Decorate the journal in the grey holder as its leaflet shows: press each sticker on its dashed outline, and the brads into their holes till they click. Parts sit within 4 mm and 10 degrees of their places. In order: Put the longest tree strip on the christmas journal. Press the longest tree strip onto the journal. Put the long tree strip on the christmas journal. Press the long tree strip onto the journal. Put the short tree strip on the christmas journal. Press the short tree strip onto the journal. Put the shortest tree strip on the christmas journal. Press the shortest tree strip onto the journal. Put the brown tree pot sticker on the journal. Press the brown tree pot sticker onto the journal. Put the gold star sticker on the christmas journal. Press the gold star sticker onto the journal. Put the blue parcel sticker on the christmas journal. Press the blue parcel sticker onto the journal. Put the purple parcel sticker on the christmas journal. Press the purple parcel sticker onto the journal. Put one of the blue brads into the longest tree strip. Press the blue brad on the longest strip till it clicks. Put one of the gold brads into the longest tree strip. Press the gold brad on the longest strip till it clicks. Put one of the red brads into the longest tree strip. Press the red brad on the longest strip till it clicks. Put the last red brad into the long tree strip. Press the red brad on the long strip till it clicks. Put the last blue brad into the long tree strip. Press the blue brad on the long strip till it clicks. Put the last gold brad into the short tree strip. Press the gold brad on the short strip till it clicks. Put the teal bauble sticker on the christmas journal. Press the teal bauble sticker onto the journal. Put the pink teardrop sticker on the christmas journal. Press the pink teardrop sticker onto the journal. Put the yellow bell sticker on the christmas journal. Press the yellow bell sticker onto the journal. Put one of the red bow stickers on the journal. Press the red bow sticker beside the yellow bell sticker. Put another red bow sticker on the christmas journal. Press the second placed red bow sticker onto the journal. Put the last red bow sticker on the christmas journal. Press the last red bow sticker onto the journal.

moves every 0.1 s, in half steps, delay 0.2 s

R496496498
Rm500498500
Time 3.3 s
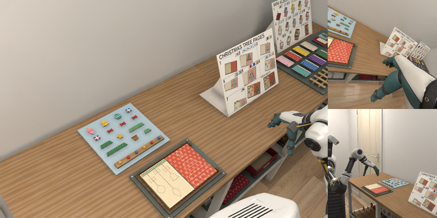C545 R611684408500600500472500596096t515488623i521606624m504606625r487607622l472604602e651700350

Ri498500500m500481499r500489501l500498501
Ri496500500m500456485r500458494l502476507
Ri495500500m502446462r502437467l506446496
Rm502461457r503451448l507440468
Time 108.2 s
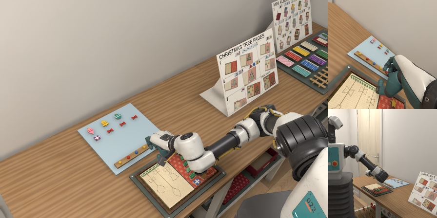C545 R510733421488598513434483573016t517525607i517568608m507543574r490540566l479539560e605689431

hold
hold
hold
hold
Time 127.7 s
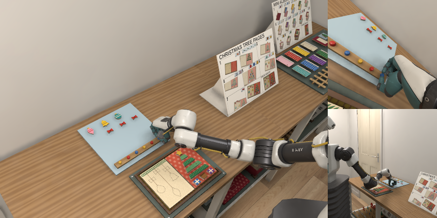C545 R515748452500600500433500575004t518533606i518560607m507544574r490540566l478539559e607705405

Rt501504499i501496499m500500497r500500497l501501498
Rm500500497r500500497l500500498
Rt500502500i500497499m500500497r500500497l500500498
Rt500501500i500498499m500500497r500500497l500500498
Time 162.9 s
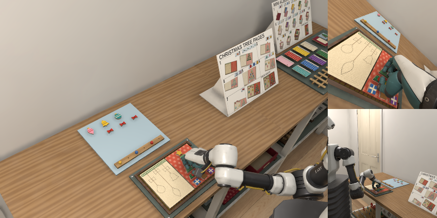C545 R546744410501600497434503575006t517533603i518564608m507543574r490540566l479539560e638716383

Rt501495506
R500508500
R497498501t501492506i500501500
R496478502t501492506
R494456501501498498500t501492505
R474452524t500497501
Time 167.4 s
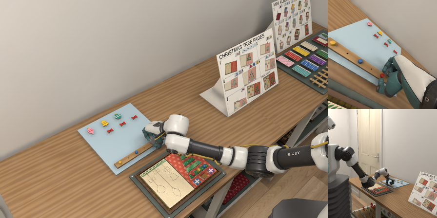C545 R508748445500600500433500574010t517529607i518564608m507543574r490540566l479539560e600707398

R501496498t500502500i500499499
Rt500502500
hold
Rt500500499i500497499m500500499
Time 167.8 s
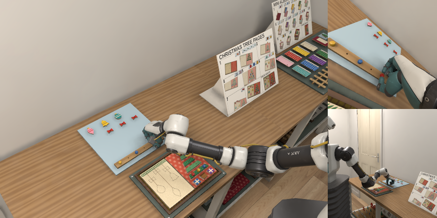C545 R507748445500600500433500574005t517533607i518561608m507543574r490540566l479539560e600707398

Rt501501498i501495498m500500497r500501498l500500498
Rm500500497r500500497
Rt501503499i501495499m500500497r500500497l501500497
Rt500503499m500500497r500500497
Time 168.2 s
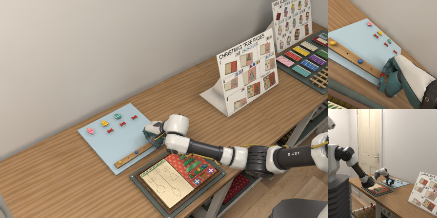C545 R508748445500600500433500574002t518533605i519558607m507543572r490541564l478539558e600707398

Rt500503499m500500497r500500497l501501498
Rt500504498i501496498m500500497r500500497l500500498
Rt500505498i501495498m500500497l500500498
Ri501494498m500500497r500501498l500500498
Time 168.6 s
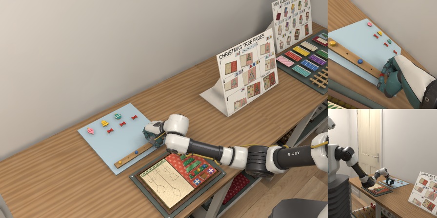C545 R508748445500600500433500574002t518534606i519557607m507543568r490540561l479540555e600707398

hold
R501492498t500506497i500493497m500501498r500501498l500501498
R501484498
R502466497m500501498r499501498l500501498
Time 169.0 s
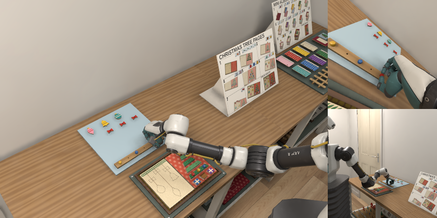C545 R508748445500600500433500574001t518534606i519557608m507544565r490541559l479540553e600707398

R505446496t500504498i501495497
R523440487t500502499i501497498m499500500l500501500
R556450471498500499500m500500502r500500501l500500501
R585470454t500503499r500500502l501499502
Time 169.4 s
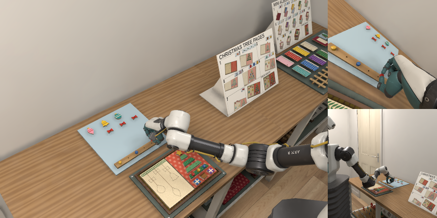C545 R509739444499600500433499574002t518534606i518557608m506545563r490542557l478541551e601706401

R596484447498500496500i500496498
R602494446t500504498r500501500l501500500
R603498444497502498500t501505498i501495497m500500499r500501498l500501499
R601500443497502498500i501494497m500500498
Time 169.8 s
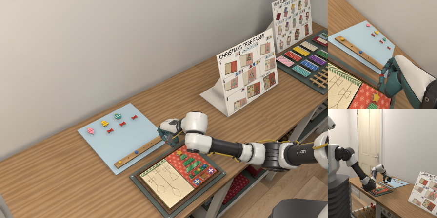C545 R527736435501600500433501575002t517534606i518557608m507545565r490542558l479541553e621707406

R601498443t501506497l500501499
R590504450497500498500
R571516459497500498500t500507497i501493496l500500499
R544526474r500501499
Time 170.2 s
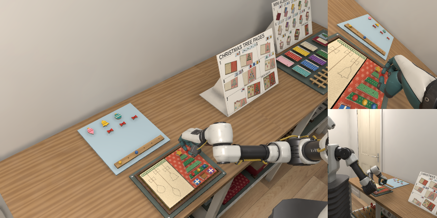C545 R547736424501600498434502575002t518534606i518557608m507545563r490543557l478542552e642702410

R522526486t500506498i501494497
R503518495t501504498i501496498
R497510498499500497500t501503498m500500501r500499501l501500501
Rm500500502r500499502l501499502
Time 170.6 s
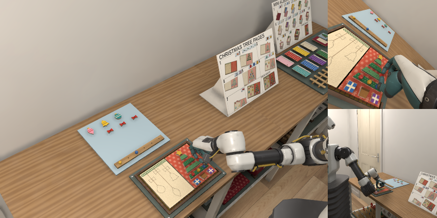C545 R553741421502600497434503575002t517534607i518557608m507545563r490543556l478542551e648702408

Rt500503499m500499503r500499502
R501498498r500499502l500499502
hold
R499498497
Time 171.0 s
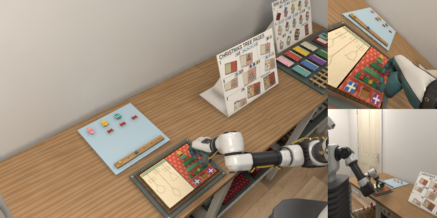C545 R553741421503600497434504575002t518534607i519557608m507544566r490542558l478541553e648703407

hold
hold
hold
hold
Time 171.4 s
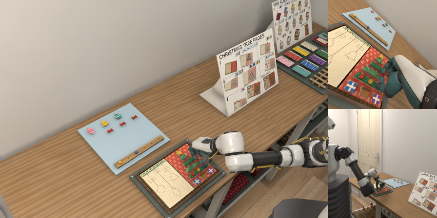C545 R553742421503600497434504575002t518534607i519557608m507544566r490542559l478540554e648703407

hold
hold
R497498498
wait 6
R498500496
R495504494
R492506494
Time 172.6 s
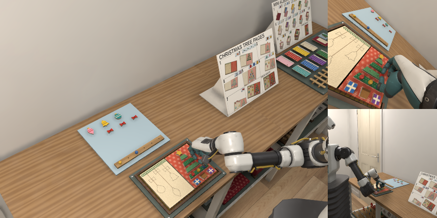C545 R552742421503600497434504575002t518534607i519557608m507544566r490542559l478540554e648704406

R493508496
R497508498
R499506497
R499506497
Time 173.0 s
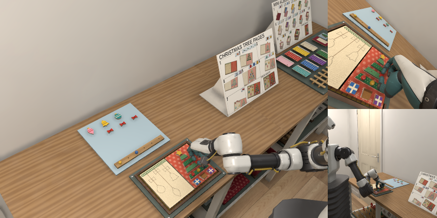C545 R551743421503600497434504575002t518534607i519557608m507544566r490542559l478540554e646706403

R499506497
R498506499
R498498499t500504498
hold
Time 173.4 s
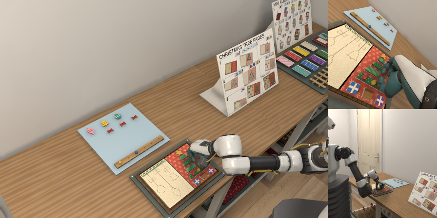C545 R552745420503600497434504575002t518533607i519556607m507544566r490542559l478540554e647706402

Rr500500499
Rt501504498l501501499
R499498497
hold
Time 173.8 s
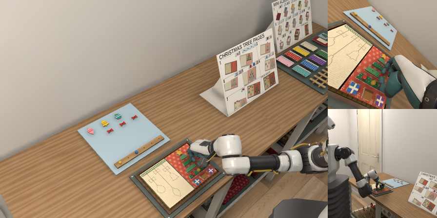C545 R551744421503600497434504575002t517533607i519556608m507544566r490542559l478540554e647706403

Rt500502499i500498499
Rt499500500i500499500
Rt500498500i500502500l500499501
Rt500496500i500504500
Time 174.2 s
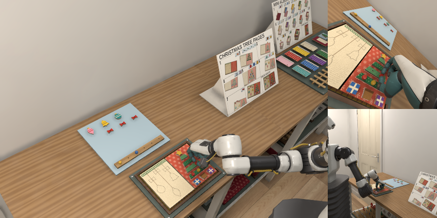C545 R552744420503600497434504575002t518533607i519557608m507544566r490542558l479541553e647706403

Rt500495501i499505500
Rt500498500i499505500m500500503r500500502l500500502
Rm500500505r500500503
Rt500501499m500500506r500500504
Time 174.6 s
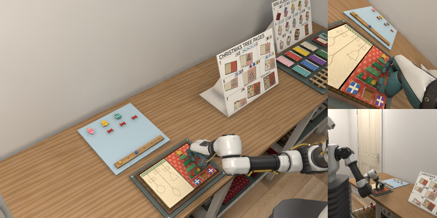C545 R552745420503600497434504575008t518529607i518561608m507544566r490542558l478540554e647706403

R498492499r500500503l500500502
R498486499t500501500m500500503
R495482504r500500502l500500502
R487486513
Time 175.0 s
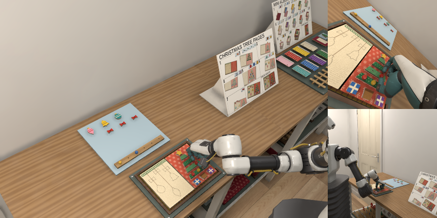C545 R552744420503600497434504575009t518530606i518563608m507543572r490541562l478540556e647706403

R484496516r500500502l500500501
R490504510r500499501l501500501
R497510501r500499501
R501510496r500499501
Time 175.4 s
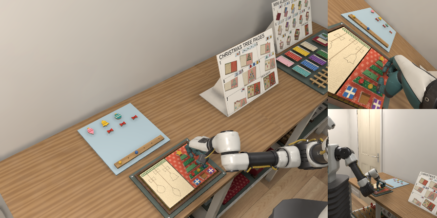C545 R550742423503600497434504575008t518530607i518563608m507543574r490541565l478540558e645705406

R502512494l500499501
R503516495
R502518497500500500500t501498502
hold
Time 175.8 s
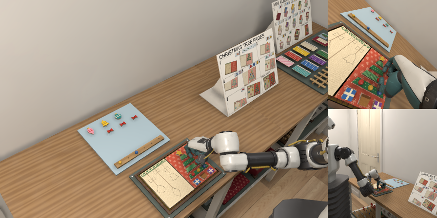C545 R550744423503600497434504575007t517532605i518563608m507543574r490540566l479540559e645705405

R501514498
Rt502496504
Rt502496505
R501512498
R500504500t502495506
R496492502t502493507i500502500
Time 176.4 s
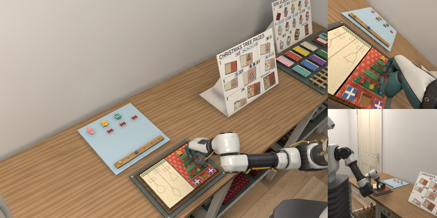C545 R550744423502600497434504575006t517532603i518563608m507543574r490540566l478539559e645705405

R494470501t502492507
R488450497
R454448503502500501500t500499499
R413464514503500502500t499503496
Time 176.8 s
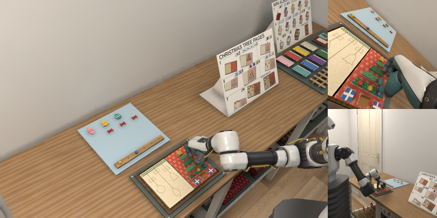C545 R549741423503600497434504575014t519526610i518565608m507543574r490540566l478539559e644703409

R387484520
R378492519502500501500t499503498
R378496519
R379496522503498502500
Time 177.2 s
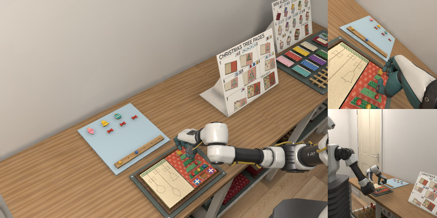C545 R535735426502600498434503575012t518527607i518565608m507543574r490540566l478539559e628709403

R381496523
R386498522504500505500
R403506519
R425516514
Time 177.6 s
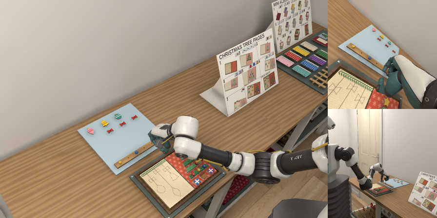C545 R508735431501600498433502575011t518529606i518565608m507543574r490540566l478539559e595708392

R458520508503500502500
R484520502
R500514500
R504506501
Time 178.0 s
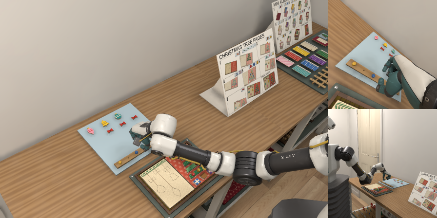C545 R494738433500600499434501575011t518529606i518565608m507543574r490540566l478539559e586704389

R503500499
hold
hold
hold
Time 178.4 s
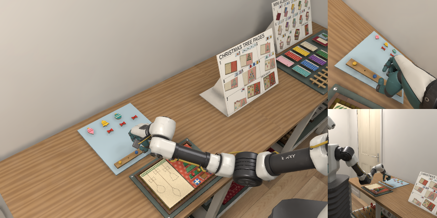C545 R494740434499600500434500575011t518529606i518565608m507543574r490540566l478539559e586705388

hold
hold
R504496498
R506494499
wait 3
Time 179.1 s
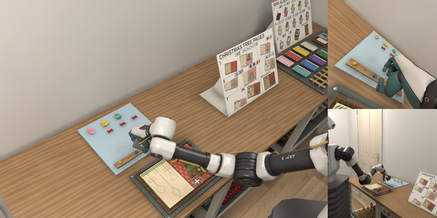C545 R495740434499600500434500575011t518529606i518565608m507543574r490540566l478539559e586705388

hold
hold
R501496498
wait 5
R494510491
R487522487
R488528485499500497500
R494524491
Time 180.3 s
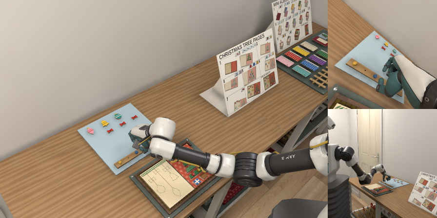C545 R494742433499600500434500575011t518529606i518565608m507543574r490540566l478539559e586705388

R501522496
R502516497
R504508498
hold
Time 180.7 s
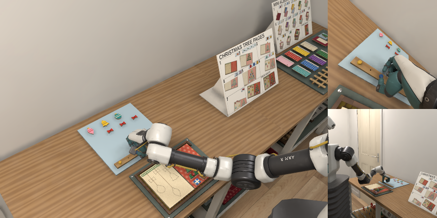C545 R492748432501600500434501575011t518529606i518565608m507543574r490540566l478539559e584704386

hold
R501496498t500504500i500495500
hold
Ri501495500
Rt500502500i500499500
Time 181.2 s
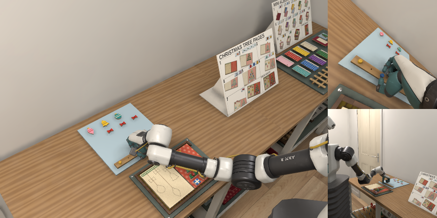C545 R493748432501600500434501575007t518531607i518563608m507543574r490540566l478539559e584705385

Rt500499500
Rt500500499i500497498m500500499r500500499
Rt500502498i501494497m500500497r500500497l501500497
Rt500504498i501494498
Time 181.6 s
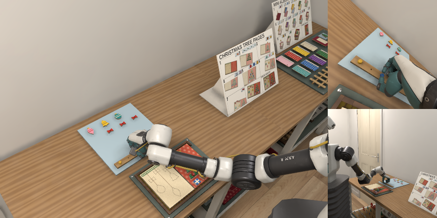C545 R492748432500600500434501575005t518532607i518562608m507543574r490540566l478539559e584704386

Ri501495499m500500497r500500497
Rt501505499i501495499m500500497r500500497l500500498
Rt501506498i501495498m500500497r500500497l500500498
Ri501495498m500500497r500500497l501501498
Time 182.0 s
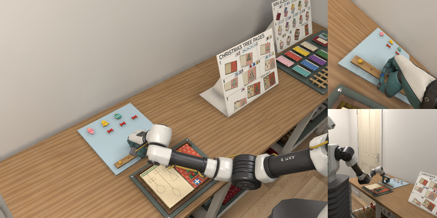C545 R493748432501600500434501575002t517533606i519557607m507543571r490540563l479539557e584705385

Ri501494498m500500497r500500497l501501498
Ri500495498m500500497l500501498
Rt500505498i500496498m500500497r500501498l500500498
Rt500504498m500501498l500501498
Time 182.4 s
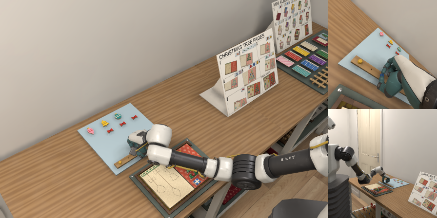C545 R493748432500600500434500575002t518534606i519557607m507544566r491540559l479540553e584704386

R501492498t500503499i500498499m500501500r499502500l500501500
R501484498m500500501
R501468498m500500502l500500502
R504450498i501497499r500500501
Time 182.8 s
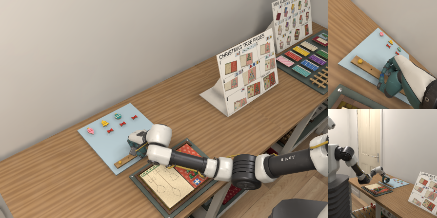C545 R493748432501600500434501575002t518534606i518557608m507544564r490541558l479541552e584704386

R522440493
R552444484
R579460476t500504498i500496498
R595478470498500499500i500495498m500500499r500501499l500500499
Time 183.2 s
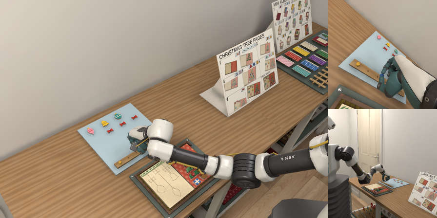C545 R495739431500600500434500575002t517534607i519557608m507544566r490542559l478541554e588706387

R603492469497500498500t501505497r500501498
R603498469t501506497i501494497m500500498l500500498
R603498469497500498500t501507497r500501498
R603498469i501493496m500501498
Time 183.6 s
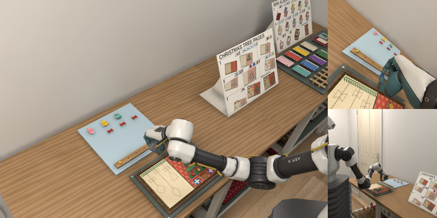C545 R514735426500600499434501575002t518534606i518557608m507544565r490542558l478541553e607712391

R605498467498500496500l500501499
R605500467498502496500
R590508471
R568522478
